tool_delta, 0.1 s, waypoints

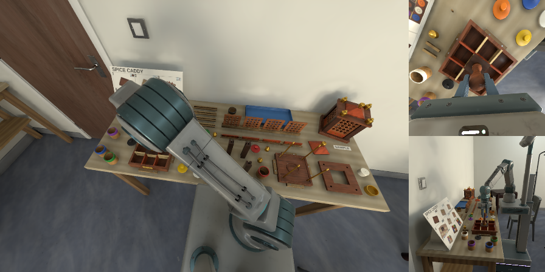R -271 605 387, -1 100 0, 56 0 -83, 32. Base. Head 9 56. Camera 738, 0 83 56, 100 0 0

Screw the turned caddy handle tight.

R500500500500501606468 E499500
